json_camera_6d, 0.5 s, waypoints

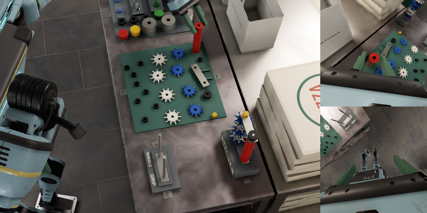R -236 86 1034, 0 51 86, -21 84 -50, 110. L 130 -273 1570, 48 80 35, -72 59 -37, 42. Base. Camera 1334, 0 -52 -86
{"right": {"position": [-0.236, 0.086, 1.034], "rotation": [0.978, 0.181, -0.105, -0.209, 0.839, -0.503], "gripper": 0.110}, "left": {"position": [0.130, -0.273, 1.570], "rotation": [0.505, 0.074, -0.860, -0.716, 0.593, -0.369], "gripper": 0.042}, "base": [0.000, 0.000, 0.000]}

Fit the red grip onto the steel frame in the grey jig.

{"right": {"position": [-0.236, 0.086, 1.034], "rotation": [0.978, 0.180, -0.105, -0.209, 0.839, -0.503], "gripper": 0.110}, "left": {"position": [0.130, -0.274, 1.569], "rotation": [0.505, 0.074, -0.860, -0.715, 0.593, -0.369], "gripper": 0.000}, "base": [0.000, 0.000, 0.000]}
